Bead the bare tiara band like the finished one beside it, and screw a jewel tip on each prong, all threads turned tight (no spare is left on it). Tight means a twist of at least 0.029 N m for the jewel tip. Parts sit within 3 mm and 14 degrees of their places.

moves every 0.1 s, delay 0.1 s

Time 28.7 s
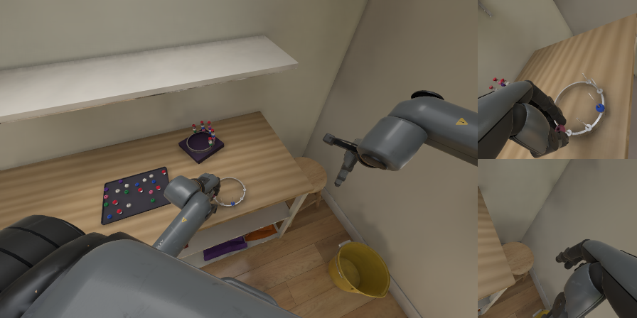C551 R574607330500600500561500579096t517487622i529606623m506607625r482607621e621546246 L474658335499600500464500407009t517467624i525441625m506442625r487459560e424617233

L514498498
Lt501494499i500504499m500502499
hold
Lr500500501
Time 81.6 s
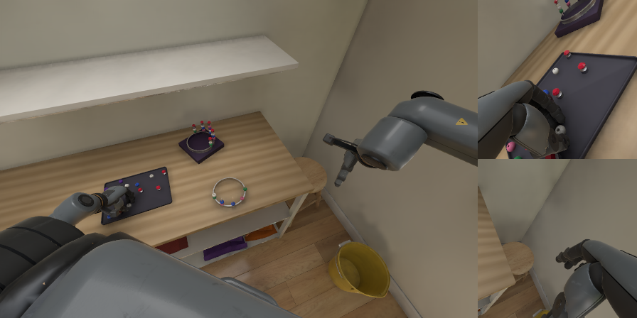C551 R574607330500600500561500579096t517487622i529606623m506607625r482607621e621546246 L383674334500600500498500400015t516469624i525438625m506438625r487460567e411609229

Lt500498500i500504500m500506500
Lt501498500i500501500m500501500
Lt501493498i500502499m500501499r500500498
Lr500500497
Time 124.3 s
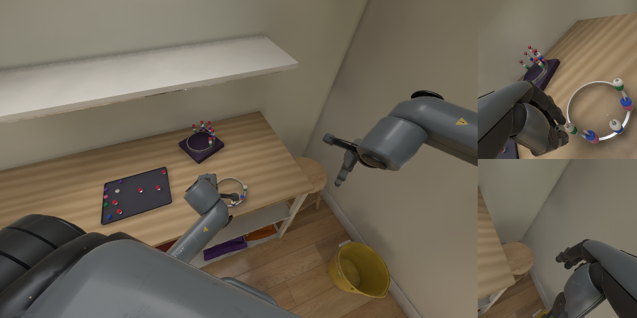C551 R574606330500600500561500579096t517487622i529606623m506607625r482607621e621546246 L474657335499600500516501401009t517466624i525441625m506441625r487459560e427619237

L509499498t500495499m500504498
hold
L500500500500501499500
hold
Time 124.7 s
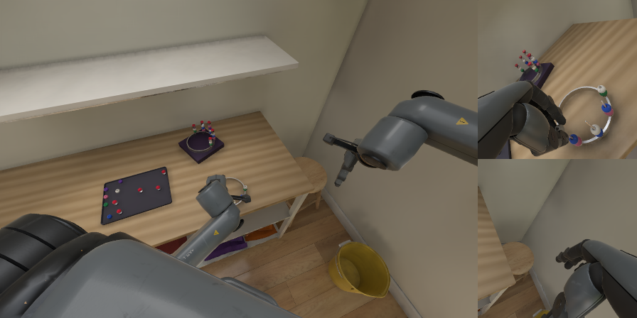C551 R574606330500600500561500579096t517487622i529606623m506607625r482607621e621546246 L480656334499600500516500401009t517466624i525441625m506441624r487459560e429620239

hold
L500502499
L500504499
L500504499
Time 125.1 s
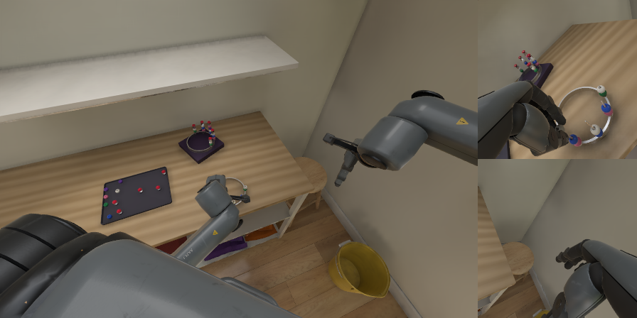C551 R574606330500600500561500579096t517487622i529606623m506607625r482607621e621546246 L480657333500600500515500401009t517466624i525441625m506441624r487459560e428620239

L500504499
L500505499
L500505500
L500507500
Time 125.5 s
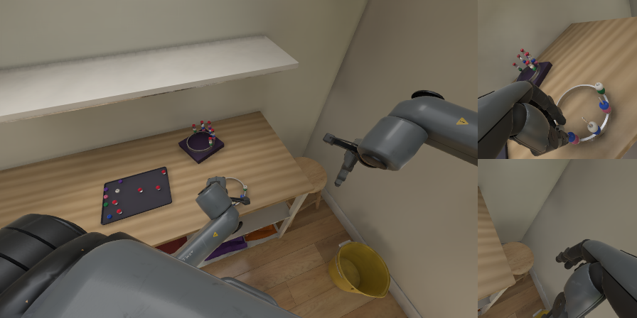C551 R574606330500600500561500579096t517487622i529606623m506607625r482607621e621546246 L480659333500600500515500401009t517466624i525441625m506441624r487459560e428620238

L500509500
L500510500
L500509500
hold
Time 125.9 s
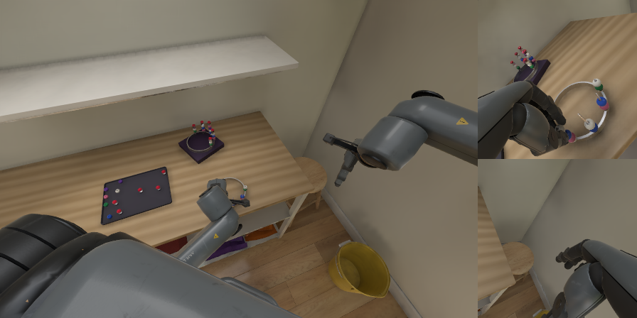C551 R574606330500600500561500579096t517487622i529606623m506607625r482607621e621546246 L480662333500600500515500401009t517466624i525441625m506441624r487459560e428620238

hold
L500500500
hold
Lt501495499m500502499
Lt500498500i500501500m500501500
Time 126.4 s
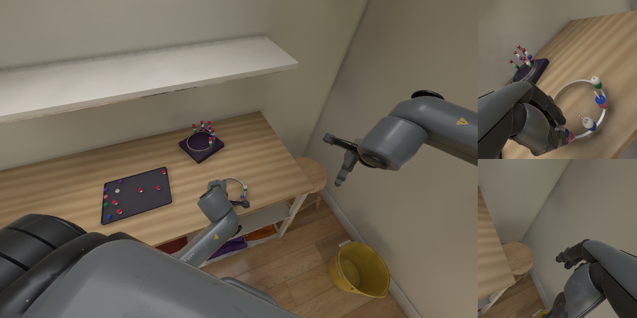C551 R574606330500600500561500579096t517487622i529606623m506607625r482607621e621546246 L480664333500600500516500401009t517466624i525441625m506441624r487459560e428619238

L500499500t500501500i500499500m500499500
Lt500501500i500498500m500499500
L500499500t500502500i500498500m500498500
L500494500t500503500i500497500m500497500
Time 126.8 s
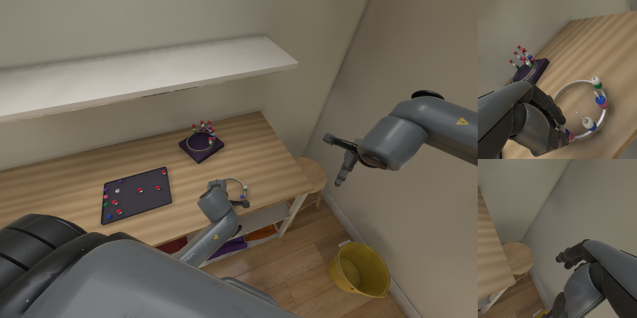C551 R574606330500600500561500579096t517487622i529606623m506607625r482607621e621546246 L480664333500600500516500401012t516468624i525440625m506440625r487459560e428619238

L498487500500499500500t500506500i501495500m500494500r500500501
L490482501500498500500t500505499r500501504
L477481503500497500500t500503499m500497500r500501505
L460490505500494500500r500501505
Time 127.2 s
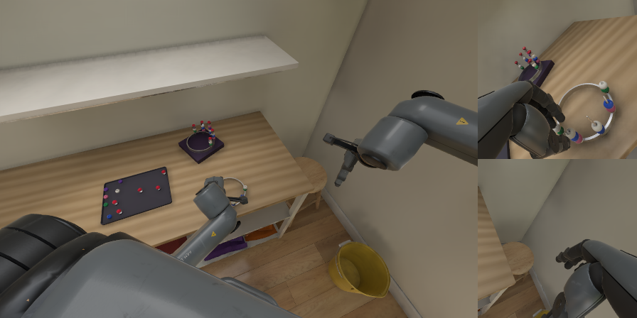C551 R574606330500600500561500579096t517487622i529606623m506607625r482607621e621546246 L477657334500600500517500402022t516473624i525435625m506434625r487459562e428619237

L445502507499492500500e481490489
L439507507499491501500t500499500e479488489
L438508508500490501500r500500501e482489489
L438508508500490500500e485490490
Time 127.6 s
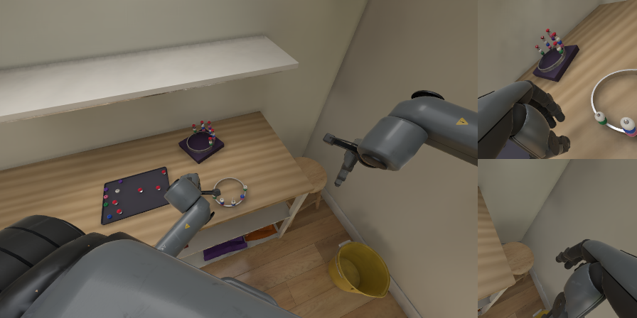C551 R574606330500600500561500579096t517487622i529606623m506607625r482607621e621546246 L453658336500600500529499404023t516473624i525434625m506434625r487460566e421615233

L439508507500491500500e486491493
L439507507500491501500e487492496
L438507508500490501500e489493499
L438508508500490501500e489494502
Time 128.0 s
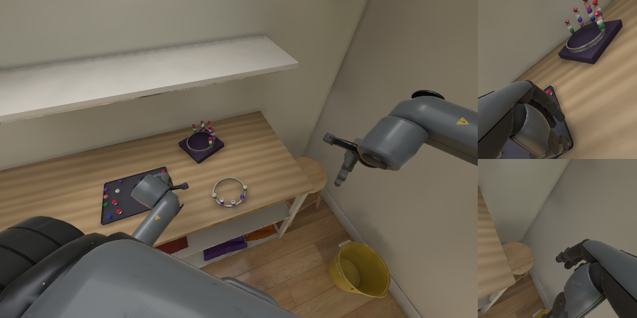C551 R574606330500600500561500579096t517487622i529606623m506607625r482607621e621546246 L425661340501600500543499410022t517472624i525434625m506434625r487460567e414611230

L438508507500490501500e489495504
L438508507500491501500e489496506
L439507508500491501500e489496509
L439507508500490501500e488497512
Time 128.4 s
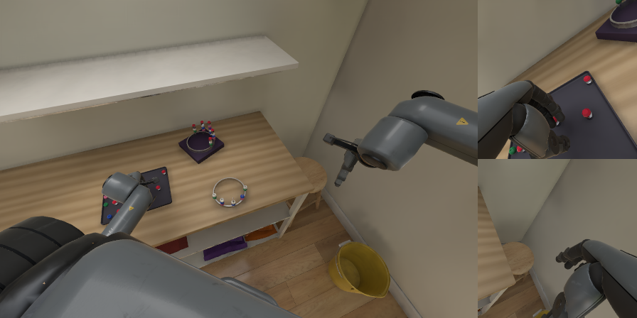C551 R574606330500600500561500579096t517487622i529606623m506607625r482607621e621546246 L398664343500600499556499417022t516472624i525434625m506434625r487460567e409609232

L440507508500490500500e489497514
L445507507500492501500e490497515
L454505505500493501500e491498514
L468504503500495501500
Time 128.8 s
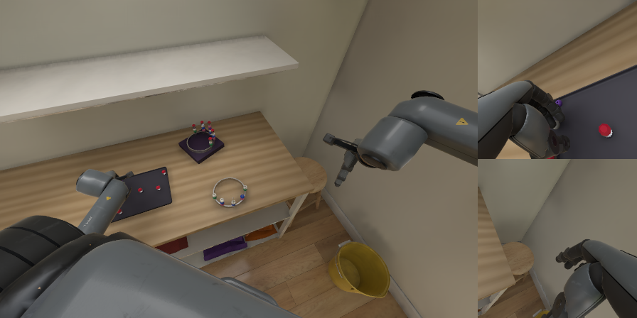C551 R574606330500600500561500579096t517487622i529606623m506607625r482607621e621546246 L373667346500600499566499425022t516472624i525434625m506434625r487460567e404607238

L481502502501497501500
L491500501
hold
hold
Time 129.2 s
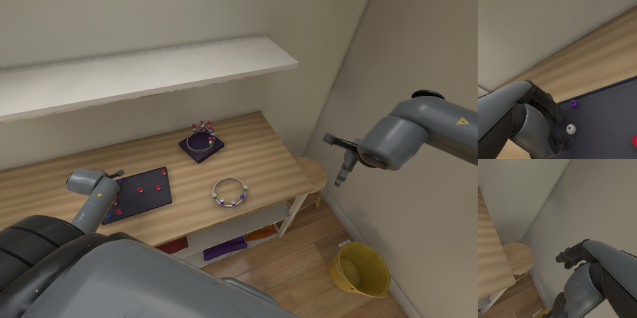C551 R574606330500600500561500579096t517487622i529606623m506607625r482607621e621546246 L365667347500600500570500428022t516472624i525434625m506434625r487460567e402607241

hold
L501503503
L501506505
L501511505
L501514505
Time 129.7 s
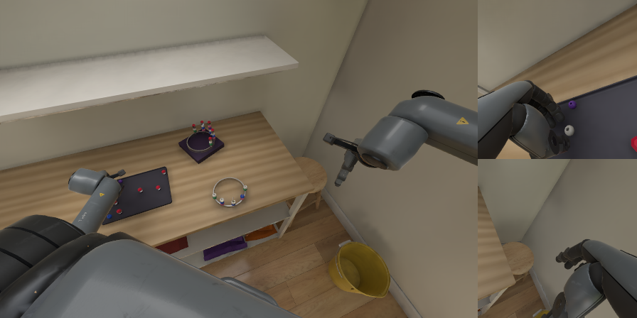C551 R574606330500600500561500579096t517487622i529606623m506607625r482607621e621546246 L365669348500600500570500428022t516472624i525434625m506434625r487460567e402607243

L501513503
L501510501
hold
hold
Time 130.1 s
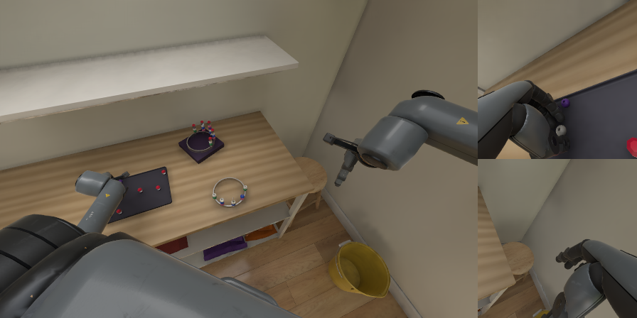C551 R574606330500600500561500579096t517487622i529606623m506607625r482607621e621546246 L365674349500600500570500428022t516472624i525434625m506434625r487460567e404609245

hold
hold
L499501499t501495500i499506500m500505500
L499502499
Lt500495500i499506500m500505500
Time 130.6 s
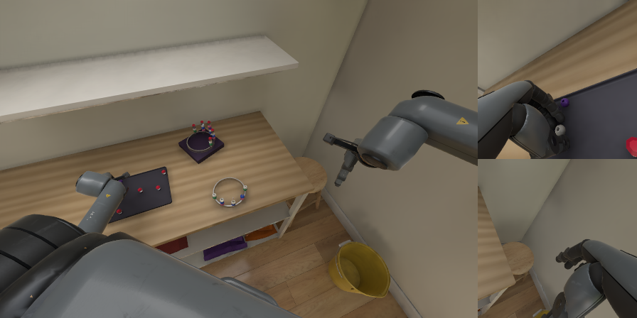C551 R574606330500600500561500579096t517487622i529606623m506607625r482607621e621546246 L365674349500600500570500428018t517471624i525437625m506436625r487460567e404609245

L500502500t500495500i499506500m500505500
Lt500495500i499506500m500505500
Lt500497500m500505500
Lt500497499i500503499m500501499
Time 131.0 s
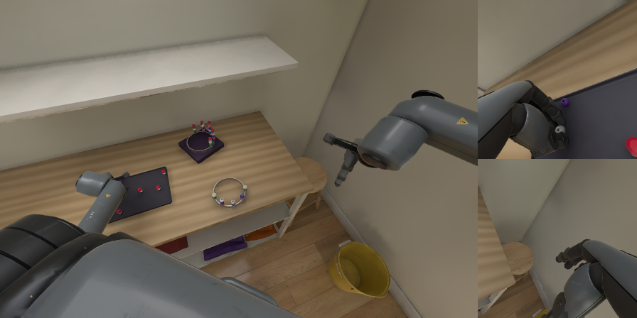C551 R574606330500600500561500579096t517487622i529606623m506607625r482607621e621546246 L365674350500600500570500428010t516468624i524442626m506442625r487460567e404609245

Lt501493498i500504498m500502499r500500499
Lr500500497
L500501500t501492498i500504499
L500494500t501492498r500500497
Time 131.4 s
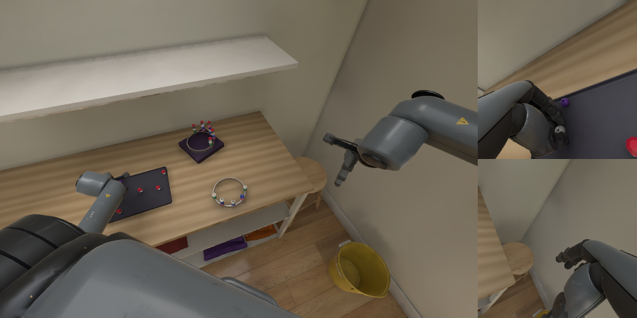C551 R574606330500600500561500579096t517487622i529606623m506607625r482607621e621546246 L365674350500600500570500428009t516468624i524443625m506442625r487460565e404609245

L501486500m500503499r500500497
L512476499
L526472498
L544479496500501500500i500505498r500499498e506501489
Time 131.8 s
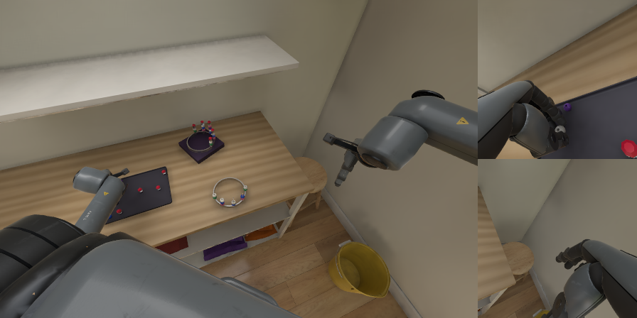C551 R575606330500600500561500579096t517487622i529606623m506607625r482607621e621546246 L369667349500600500569500428009t517467624i524442626m506442625r487460562e404608243

L558489496e513506490
L564493496500501500500e518510492
L565494496e520511495
L565494496500502499500e520511498
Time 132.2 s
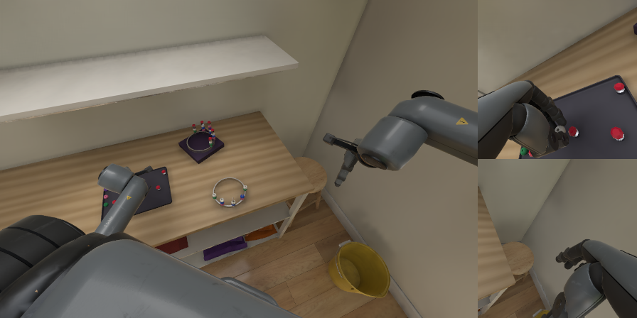C551 R574606330500600500561500579096t517487622i529606623m506607625r482607621e621546246 L394662347499600500568501427009t517467624i524443625m506442625r487459560e409611238

L565494495e521511500
L565494495e521511503
L565494496500501500500e522511506
L565494496500502499500e523511508
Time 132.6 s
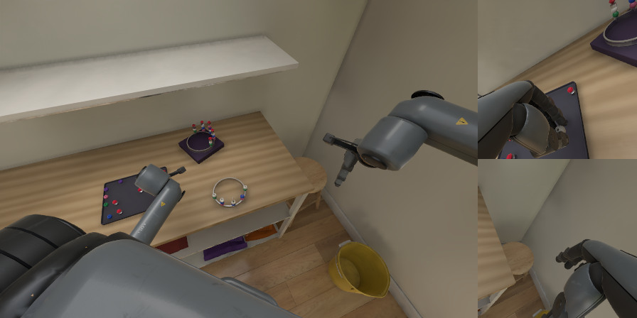C551 R574606330500600500561500579096t517487622i529606623m506607625r482607621e621546246 L423660345499600500567501426009t517467624i524443625m506442625r487459560e418616238

L565494495e524511510
L565494495e515509518
L565494495500502500500e512508523
L564494495e512507528
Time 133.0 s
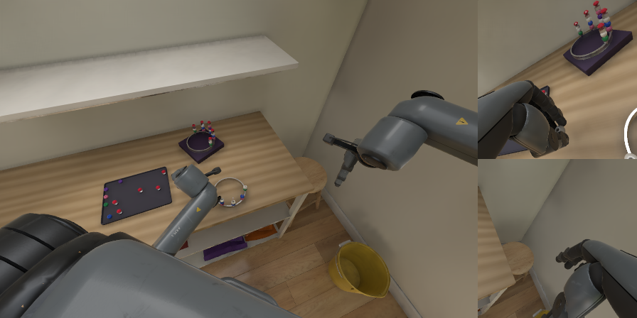C551 R574606330500600500561500579096t517487622i529606623m506607625r482607621e621546246 L452657343500600501566501425009t517467624i524443625m506442625r487459560e427620243

L564494495499502499500e518507529
L564495495e521506532
L564495495e526505531
L558496496500501500500e531504524
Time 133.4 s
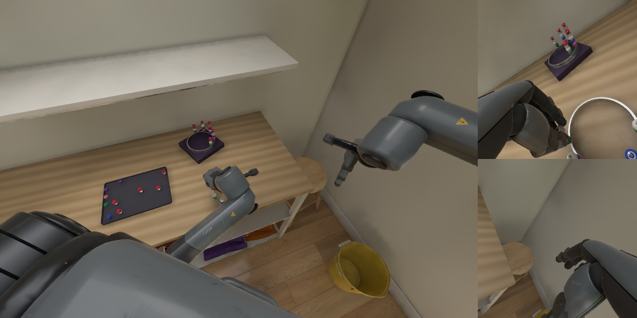C551 R574606330500600500561499579096t517487622i529606623m506607625r482607621e621546246 L481655341500600500564500423009t517467624i524443625m506442625r487459560e435624256

L549498496500502499500e531502516
L531504497
L514509499
L504508500
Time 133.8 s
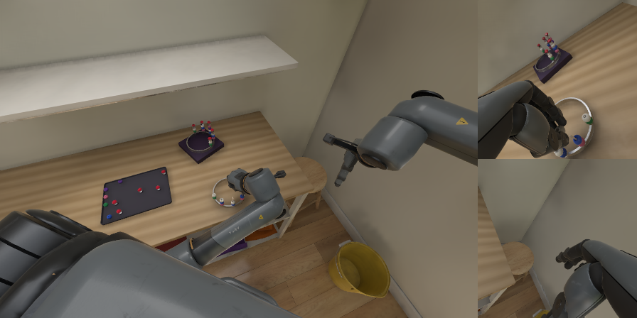C551 R574606330500600500561500579096t517487622i529606623m506607625r482607621e621546246 L499656340500600500563500422009t517467624i524443625m506442625r487459560e446624264

hold
L500500500500500500500
hold
L500500500
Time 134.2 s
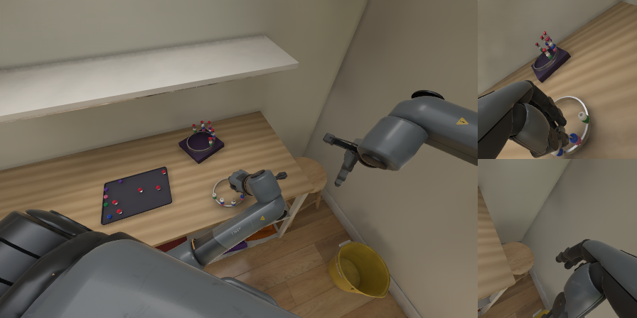C551 R574606330500600500561500579096t517487622i529606623m506607625r482607621e621546246 L500657340500600500563500422009t517467624i524443625m506442625r487459560e447625264

L500502500498500501500
L500503500497500502500
L501502501496500502500
L501503501496500502500
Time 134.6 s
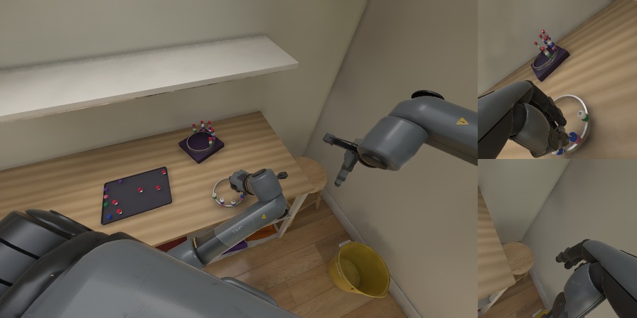C551 R574606330500600500561500579096t517487622i529606623m506607625r482607621e621546246 L500658340498600497563499422009t517467624i524443625m506442625r487459560e448624265

L500504501
L500506500
L500508499
L500509500
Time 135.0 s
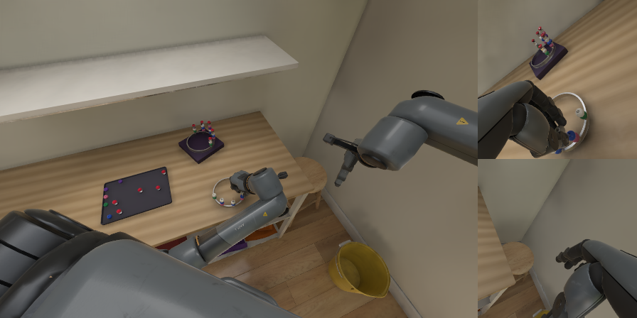C551 R574606330500600500561500579096t517487622i529606623m506607625r482607621e621546246 L500660340497600494563497423009t517467624i524443625m506442625r487459560e450624265

L500509500
L500509500
L500506500
hold
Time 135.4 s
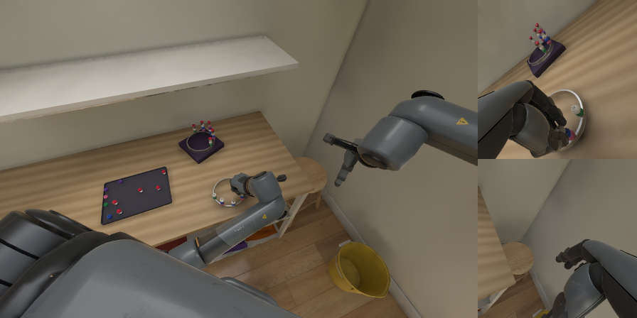C551 R574606330500600500561500579096t517487622i529606623m506607625r482607621e621546246 L500664340497600494563497423009t516467624i524443625m506442625r487459560e449624265

hold
L500499500t501494499i500503500
Lt500498500i500501500m500501500
Lt500501500i500500499m500499500
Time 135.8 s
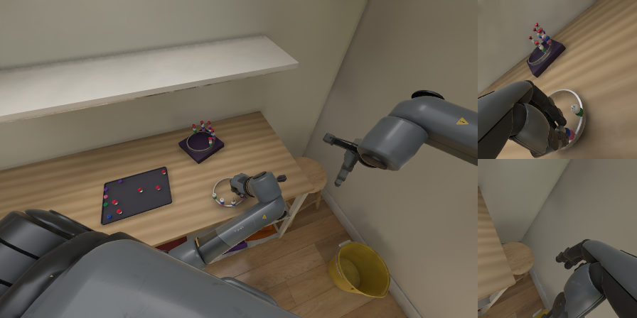C551 R574606330500600500561500579096t517487622i529606623m506607625r482607621e621546246 L500664340497600494563497423009t516468624i524442626m506442625r487459560e449624265

Lt500501500i500499499m500499500
L500493500t500502500i500498500m500498500
L498485500t500502500i500497500m500497500
L488480501500497500500t500505500i501493500m500493500r500500501
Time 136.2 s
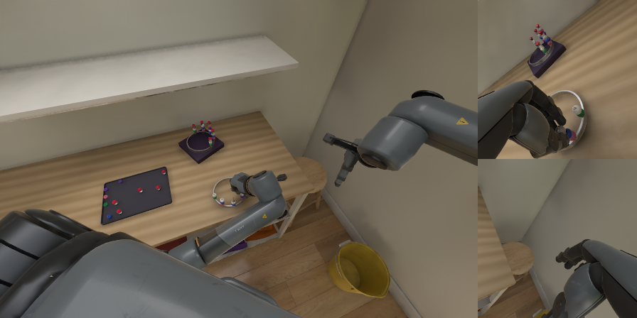C551 R574606330500600500561500579096t517487622i529606623m506607625r482607621e621546246 L500662340497600494563497423013t516470624i525441625m506440625r487459560e449624265

L474481504500492500500t500504499i501493499r500501504
L457490507500487500500t501502500r500501505e485500496
L442501509501483500500t501500499i500498500r500501505e479500492
L436506510501481500500r500500503e480500490
